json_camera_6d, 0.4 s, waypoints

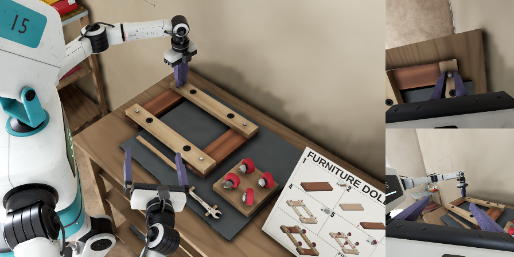R -106 75 1059, -15 -67 73, 94 12 31, 128. L -47 -189 1581, -1 69 73, 72 -50 48, 21. Base. Camera 1076, 1 -69 -73
{"right": {"position": [-0.106, 0.075, 1.059], "rotation": [0.289, -0.734, -0.614, 0.945, 0.116, 0.306], "gripper": 0.128}, "left": {"position": [-0.047, -0.189, 1.581], "rotation": [-0.692, -0.528, 0.493, 0.722, -0.500, 0.478], "gripper": 0.021}, "base": [0.000, 0.000, 0.000]}

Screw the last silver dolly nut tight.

{"right": {"position": [-0.106, 0.075, 1.059], "rotation": [0.290, -0.734, -0.614, 0.945, 0.117, 0.306], "gripper": 0.128}, "left": {"position": [-0.047, -0.189, 1.580], "rotation": [-0.813, -0.426, 0.397, 0.582, -0.589, 0.561], "gripper": 0.021}, "base": [0.000, 0.000, 0.000]}
